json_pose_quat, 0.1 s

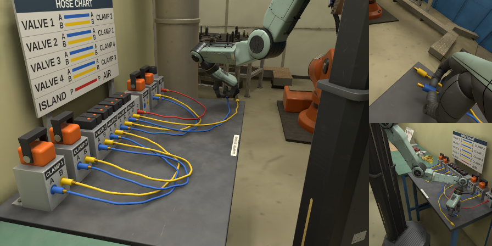R 578 17 31, 16 -6 -99, -40 -92 -1, 0, tips 22 48 126, 26 74 130, 8 54 76, -13 50 68. Base. Camera -587 653 462, 86 -32 -39, -35 -94 0
{"arm": {"position": [0.578, 0.017, 0.031], "rotation": [0.012, 0.975, -0.203, 0.084], "gripper": 0.000, "thumb": [0.022, 0.048, 0.126], "index": [0.026, 0.074, 0.130], "middle": [0.008, 0.054, 0.076], "ring": [-0.013, 0.050, 0.068]}, "base": [0.000, 0.000, 0.000]}

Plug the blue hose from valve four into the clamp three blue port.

{"arm": {"position": [0.590, 0.063, 0.057], "rotation": [-0.004, 0.989, -0.121, 0.087], "thumb": [0.025, 0.067, 0.115], "index": [0.028, 0.053, 0.119], "ring": [-0.014, 0.052, 0.067]}}
